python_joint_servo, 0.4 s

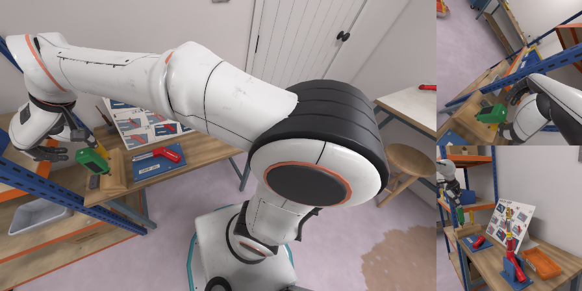R joints -48 -2 97 7 57 -81, 404 467 250, 34 5 -94, -14 99 0, 59, tips 21 26 177, 34 107 178, 8 107 178, -14 57 94, -31 56 85. Torso joints 315. Base. Camera 13 135 615, 59 -18 -78, -29 -96 0
arm.servo_j([-0.834, -0.039, 1.697, 0.126, 0.992, -1.420])
arm.gripper.move(0.059)
arm.move_thumb(0.021, 0.026, 0.177)
arm.move_index(0.034, 0.107, 0.178)
arm.move_middle(0.008, 0.107, 0.178)
arm.move_ring(-0.014, 0.057, 0.094)
arm.move_little(-0.031, 0.056, 0.085)
torso.move(0.315)
base.move(0.000, 0.000, 0.000)

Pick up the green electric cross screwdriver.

arm.servo_j([-0.832, -0.041, 1.786, 0.197, 0.891, -1.444])
arm.move_thumb(0.022, 0.026, 0.176)
arm.move_index(0.034, 0.108, 0.178)
arm.move_little(-0.030, 0.056, 0.085)
